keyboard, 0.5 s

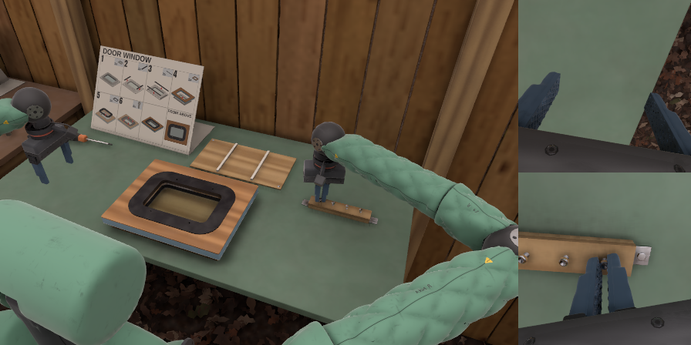R 184 831 885, 0 100 0, -100 0 6, 8. L -569 748 908, 0 100 0, -36 0 -93, 88. Base. Camera 870, 0 64 77, 100 -1 0

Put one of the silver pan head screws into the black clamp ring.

R> a16 r45 s2 q2 x8
